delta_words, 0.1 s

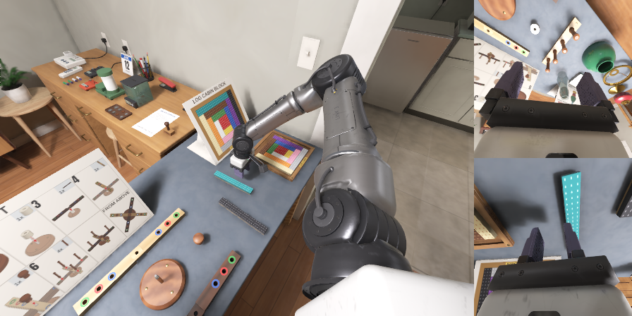R 22 649 535, 0 100 0, -55 0 -84, 37. L -322 376 -59, 0 100 0, -19 0 -98, 94. Base. Head -79 47. Camera 711, 0 73 68, 100 0 0

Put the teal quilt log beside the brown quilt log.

R left 33 down 8 near 18 ccw 1 L right 0 B500500500
